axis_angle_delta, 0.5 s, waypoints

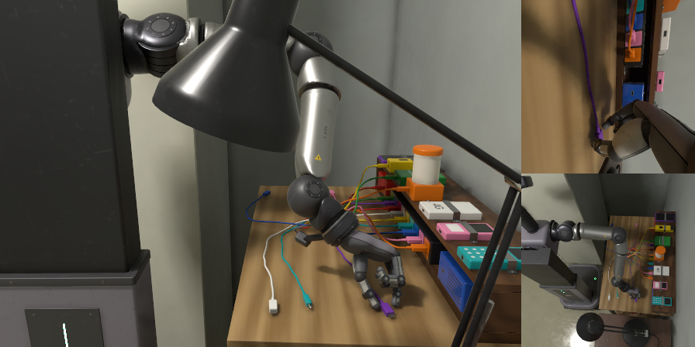R -215 -537 13, -57 -13 -81, 21 -98 1, 10, tips 13 23 104, 13 56 105, 5 37 62, -8 34 55. Base. Camera -808 -349 392, 96 1 -28, 0 -100 -1

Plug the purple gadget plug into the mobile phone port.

position: 0.1 0.1 -0.3; rotation: 0.99 -0.12 -0.01 0.5; gripper: 0.4; thumb: -0.1 0.4 0.0; index: 0.0 -0.5 0.0; middle: 0.0 0.0 0.0; ring: 0.0 0.0 -0.1
base: 0.0 0.0 0.0
